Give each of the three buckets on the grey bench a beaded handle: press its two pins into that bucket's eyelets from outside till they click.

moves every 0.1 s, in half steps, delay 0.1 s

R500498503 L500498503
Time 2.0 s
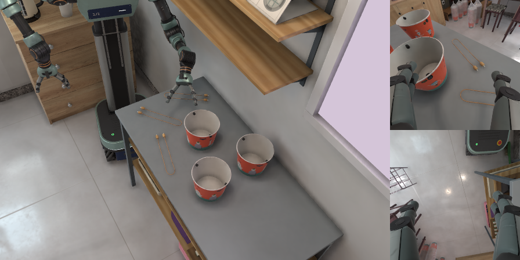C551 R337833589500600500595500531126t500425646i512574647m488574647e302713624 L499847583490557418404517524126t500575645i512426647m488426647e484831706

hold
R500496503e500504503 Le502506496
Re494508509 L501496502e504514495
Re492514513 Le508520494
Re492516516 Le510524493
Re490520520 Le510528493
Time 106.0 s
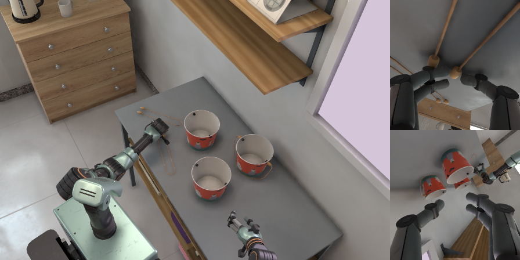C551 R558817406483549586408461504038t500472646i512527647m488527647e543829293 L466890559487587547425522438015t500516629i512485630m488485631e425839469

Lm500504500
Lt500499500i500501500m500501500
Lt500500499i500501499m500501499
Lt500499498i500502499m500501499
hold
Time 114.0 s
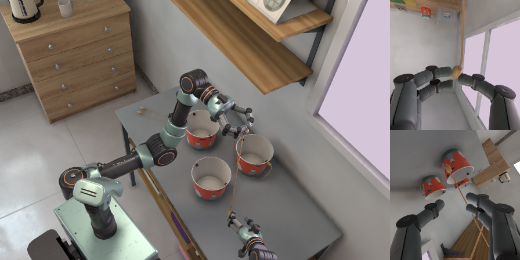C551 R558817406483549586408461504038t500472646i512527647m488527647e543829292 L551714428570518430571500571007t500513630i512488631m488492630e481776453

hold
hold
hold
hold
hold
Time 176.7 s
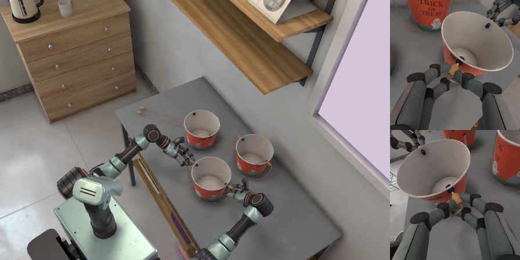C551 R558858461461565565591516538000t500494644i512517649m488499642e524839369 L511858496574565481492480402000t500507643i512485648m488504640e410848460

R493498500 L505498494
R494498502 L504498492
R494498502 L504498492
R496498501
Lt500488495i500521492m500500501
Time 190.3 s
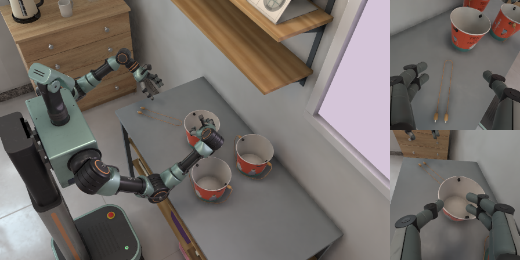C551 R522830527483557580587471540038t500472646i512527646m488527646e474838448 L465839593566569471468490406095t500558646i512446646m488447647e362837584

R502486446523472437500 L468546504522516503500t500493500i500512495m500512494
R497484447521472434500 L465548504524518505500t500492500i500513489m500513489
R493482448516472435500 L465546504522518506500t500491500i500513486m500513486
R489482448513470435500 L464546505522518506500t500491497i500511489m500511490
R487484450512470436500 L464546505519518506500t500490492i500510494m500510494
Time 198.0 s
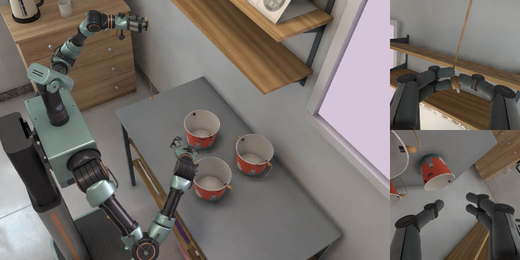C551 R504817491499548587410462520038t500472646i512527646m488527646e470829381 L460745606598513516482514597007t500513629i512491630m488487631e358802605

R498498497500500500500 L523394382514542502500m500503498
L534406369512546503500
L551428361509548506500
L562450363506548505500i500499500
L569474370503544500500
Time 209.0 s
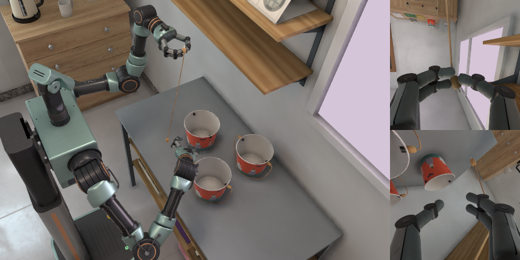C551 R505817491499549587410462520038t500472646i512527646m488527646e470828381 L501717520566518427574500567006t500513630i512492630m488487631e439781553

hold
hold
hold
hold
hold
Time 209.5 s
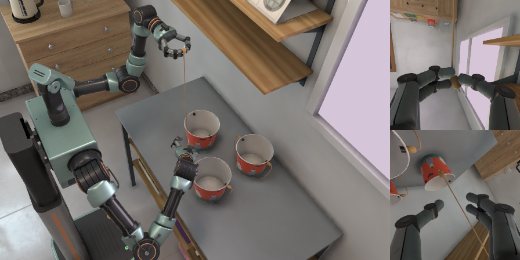C551 R505817491499549587410462520038t500472646i512527646m488527646e470828381 L501717520566518427574500567006t500513630i512492630m488487631e439781553

hold
hold
hold
hold
Lt500498498m500502499
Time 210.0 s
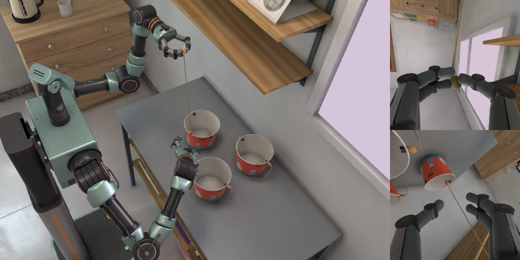C551 R505817491499549587410462520038t500472646i512527646m488527646e470828381 L501717520566518427574500567006t500513630i512492630m488487631e439781553

hold
hold
hold
hold
hold
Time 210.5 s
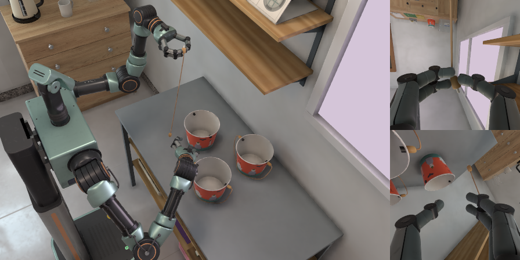C551 R505817491499549587410462520038t500472646i512527646m488527646e470828381 L501717520566518427574500567006t500513629i512492630m488487631e439781553

hold
hold
hold
hold
hold
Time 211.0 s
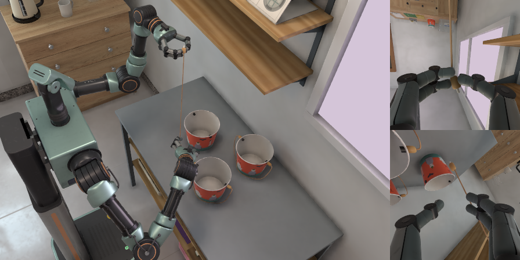C551 R505817491499549587410462520038t500472646i512527646m488527646e470828381 L501717520566518427574500567006t500513629i512492630m488487631e439781553

hold
hold
hold
hold
hold
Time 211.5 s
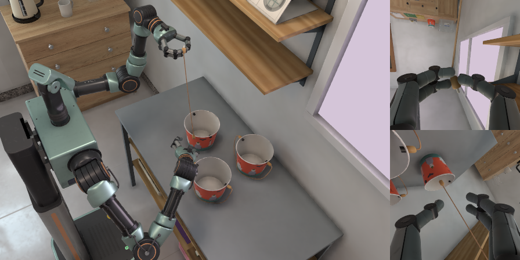C551 R505817491499549587410462520038t500472646i512527646m488527646e470828381 L501717520566518427574500567006t500513629i512492630m488487631e439781553

hold
hold
hold
hold
hold
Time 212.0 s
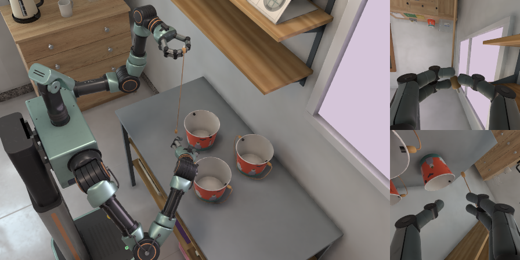C551 R505817491499549587410462520038t500472646i512527646m488527646e470828381 L501717520566518427574500567006t500513629i512492630m488487631e439781553

hold
hold
hold
hold
hold
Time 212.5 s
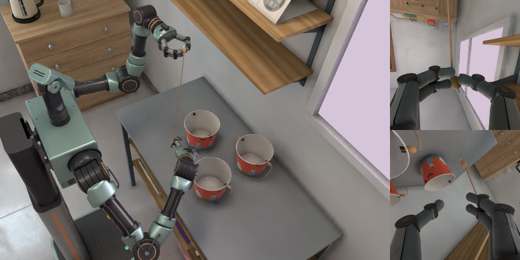C551 R505817491499549587410462520038t500472646i512527646m488527646e470828381 L501717520566518427574500567006t500513629i512492630m488487631e439781553

hold
hold
hold
hold
hold
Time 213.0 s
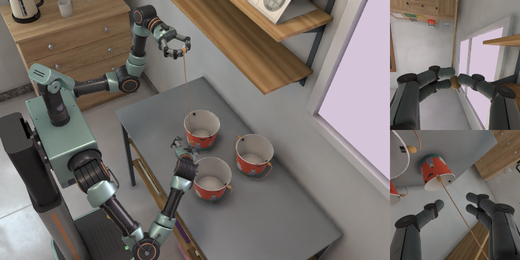C551 R505817491499549587410462520038t500472646i512527646m488527646e470828381 L501717520566518427574500567006t500513629i512492630m488487631e439781553

hold
hold
hold
hold
Lt500499500m500503498
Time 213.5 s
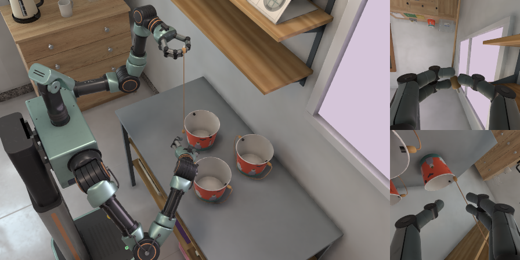C551 R505817491499549587410462520038t500472646i512527646m488527646e470828381 L501717520566518427574500567006t500513629i512492630m488487631e439781553

hold
hold
hold
hold
hold
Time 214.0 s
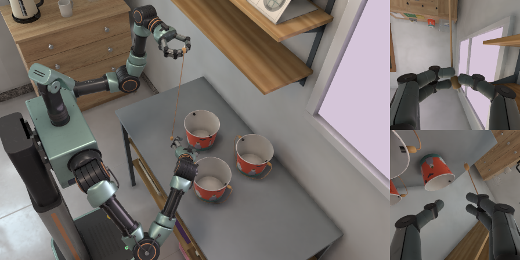C551 R505817491499549587410462520038t500472646i512527646m488527646e470828381 L501717520566518427574500567007t500513629i512492630m488487630e439781553

hold
hold
hold
hold
hold
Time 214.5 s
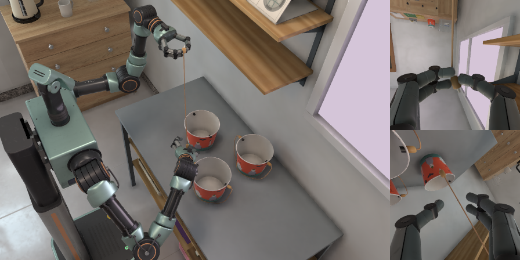C551 R505817491499549587410462520038t500472646i512527646m488527646e470828381 L501717520566518427574500567007t500513629i512492630m488487630e439781553

hold
hold
hold
hold
hold
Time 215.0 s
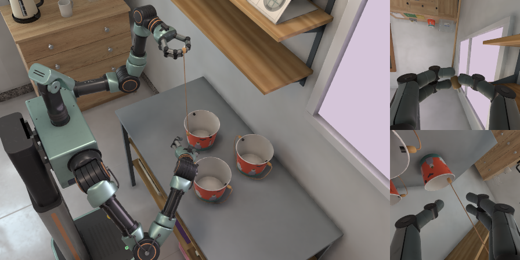C551 R505817491499549587410462520038t500472646i512527646m488527646e470828381 L501717520566518427574500567007t500513629i512492630m488487630e439781553

hold
hold
hold
hold
hold
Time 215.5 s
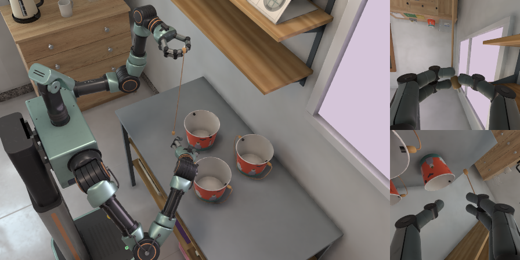C551 R505817491499549587410462520038t500472646i512527646m488527646e470828381 L501717520566518427574500567007t500513629i512492630m488487630e439781553

hold
hold
hold
hold
hold
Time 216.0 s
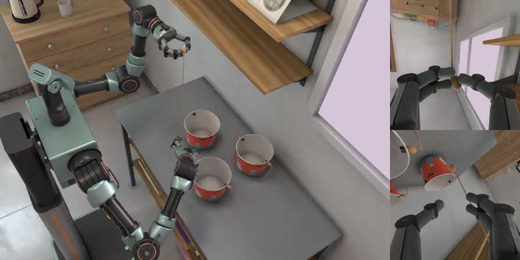C551 R505817491499549587410462520038t500472646i512527646m488527646e470828381 L501717520566518427574500567007t500513629i512492630m488487630e439781553

hold
hold
hold
hold
hold
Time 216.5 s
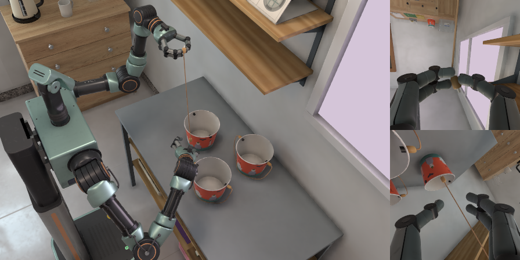C551 R505817491499549587410462520038t500472646i512527646m488527646e470828381 L501717520566518427574500567007t500513629i512492630m488487630e439781553

hold
hold
hold
hold
hold
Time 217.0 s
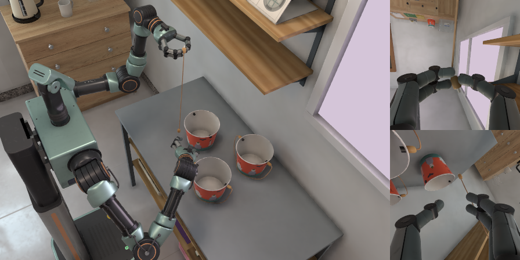C551 R505817491499549587410462520038t500472646i512527646m488527646e470828381 L501717520566518427574500567007t500513629i512492630m488487630e439781553

hold
hold
hold
hold
hold
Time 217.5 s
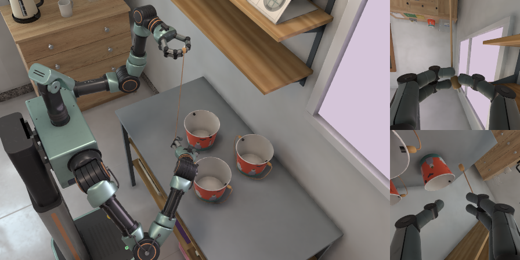C551 R505817491499549587410462520038t500472646i512527646m488527646e470828381 L501717520566518427574500567007t500513629i512492630m488487630e439781553

hold
hold
hold
hold
hold
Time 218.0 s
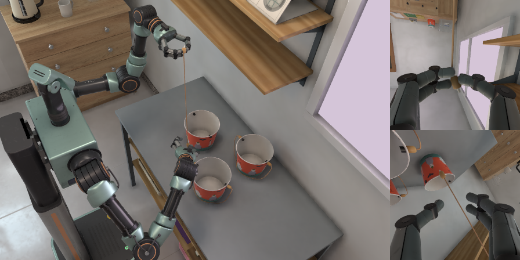C551 R505817491499549587410462520038t500472646i512527646m488527646e470828381 L501717520566518427574500567007t500513629i512492630m488487630e439781553

hold
hold
hold
hold
hold
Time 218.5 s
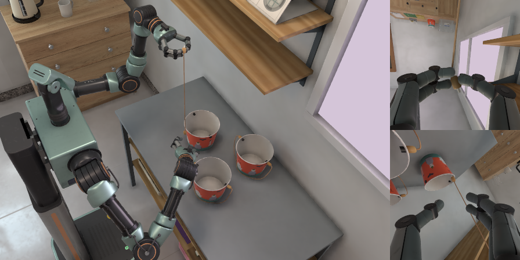C551 R505817491499549587410462520038t500472646i512527646m488527646e470828381 L501717520566518427574500567007t500513629i512492630m488487630e439781553

hold
hold
Lt500497499m500502500
hold
hold
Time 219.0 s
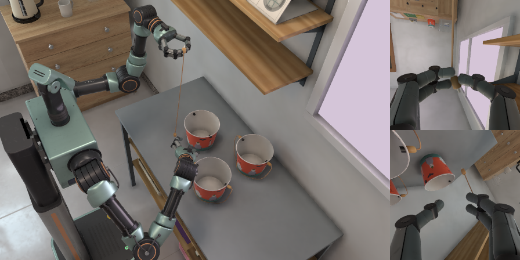C551 R505817491499549587410462520038t500472646i512527646m488527646e470828381 L501717520566518427574500567006t500513629i512492630m488487630e439781553

hold
hold
hold
hold
hold
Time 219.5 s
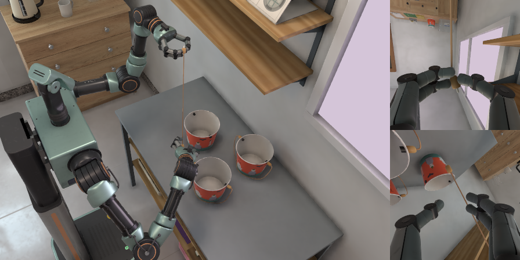C551 R505817491499549587410462520038t500472646i512527646m488527646e470828381 L501717520566518427574500567006t500512629i512492630m488487631e439781553

hold
Lt500499499m500504498
hold
hold
hold
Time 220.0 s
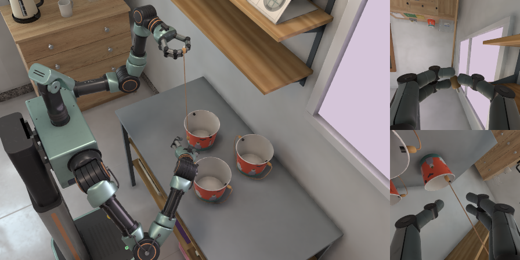C551 R505817491499549587410462520038t500472646i512527646m488527646e470828381 L501717520566518427574500567006t500513630i512492630m488487631e439781553

hold
hold
hold
hold
hold
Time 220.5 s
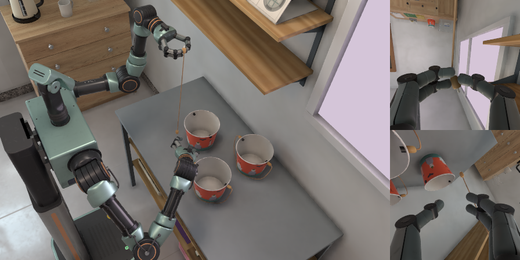C551 R505817491499549587410462520038t500472646i512527646m488527646e470828381 L501717520566518427574500567006t500513630i512492630m488487631e439781553

hold
hold
hold
hold
hold
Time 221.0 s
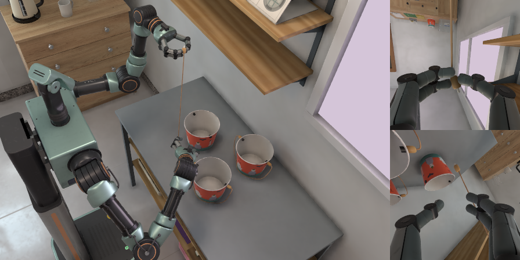C551 R505817491499549587410462520038t500472646i512527646m488527646e470828381 L501717520566518427574500567006t500513630i512492630m488487631e439781553

hold
hold
hold
hold
hold
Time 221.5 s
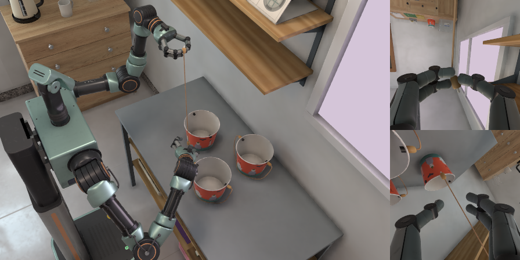C551 R505817491499549587410462520038t500472646i512527646m488527646e470828381 L501717520566518427574500567006t500513630i512492630m488487631e439781553

hold
hold
hold
hold
hold
